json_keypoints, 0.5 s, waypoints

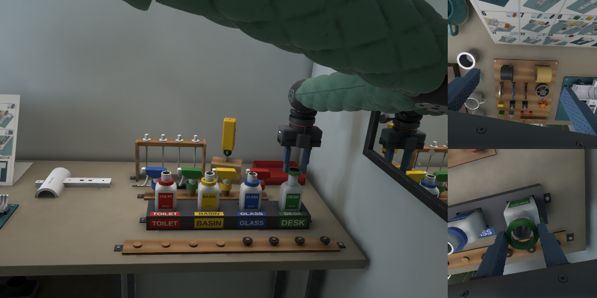R 737 -620 970, 0 0 -100, 18 -98 0, 41. L 717 568 1108, 0 0 -100, 0 -100 0, 110. Base. Camera -258 -467 1383, 93 5 -35, 8 -99 7
{"right": {"points": [737.0, -620.2, 1090.1, 731.2, -590.0, 970.2, 742.3, -649.7, 970.0]}, "left": {"points": [716.8, 568.4, 1227.6, 716.5, 503.3, 1107.7, 716.6, 633.3, 1107.6]}, "base": [0.0, 0.0, 0.000]}

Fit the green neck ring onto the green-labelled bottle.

{"right": {"points": [737.2, -619.9, 1059.2, 732.4, -594.5, 939.3, 741.8, -644.7, 939.1]}, "left": {"points": [717.2, 568.3, 1227.5, 716.8, 503.2, 1107.5, 716.8, 633.2, 1107.4]}}
